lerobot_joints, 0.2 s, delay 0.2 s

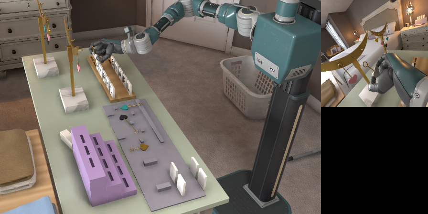R joints 71 77 -89 102 1 -55 162, 635 -456 989, 87 11 -48, 21 -97 16, 18, tips 17 24 106, 17 70 107, 7 45 63, -10 43 56, -22 42 51. Torso joints 678. Base. Camera 1089 936 1786, -40 -70 -59, -88 47 5
{"j1.pos": 71.1, "j2.pos": 76.8, "j3.pos": -89.1, "j4.pos": 101.8, "j5.pos": 1.1, "j6.pos": -54.8, "j7.pos": 162.4, "grip.pos": 19, "thumb_x.pos": 16.6, "thumb_y.pos": 24.0, "thumb_z.pos": 105.9, "index_x.pos": 16.9, "index_y.pos": 70.3, "index_z.pos": 107.0, "middle_x.pos": 6.6, "middle_y.pos": 44.6, "middle_z.pos": 63.0, "ring_x.pos": -10.1, "ring_y.pos": 43.1, "ring_z.pos": 55.9, "little_x.pos": -21.9, "little_y.pos": 41.6, "little_z.pos": 50.7, "t1.pos": 677.7, "forward.pos": 0.0, "left.pos": 0.0, "turn_left.pos": 0.0}

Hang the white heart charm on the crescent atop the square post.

{"j1.pos": 61.1, "j2.pos": 73.4, "j3.pos": -72.4, "j4.pos": 90.6, "j5.pos": 0.2, "j6.pos": -53.5, "j7.pos": 172.3, "grip.pos": 3, "thumb_x.pos": 17.3, "thumb_y.pos": 31.4, "thumb_z.pos": 103.8, "index_x.pos": 18.0, "index_y.pos": 63.1, "index_z.pos": 104.5, "middle_x.pos": 6.6, "middle_y.pos": 44.6, "middle_z.pos": 63.0, "ring_x.pos": -10.4, "ring_y.pos": 42.5, "ring_z.pos": 56.1, "little_x.pos": -21.5, "little_y.pos": 41.6, "little_z.pos": 50.6, "t1.pos": 676.0, "forward.pos": 0.2, "left.pos": -0.2, "turn_left.pos": 0.0}
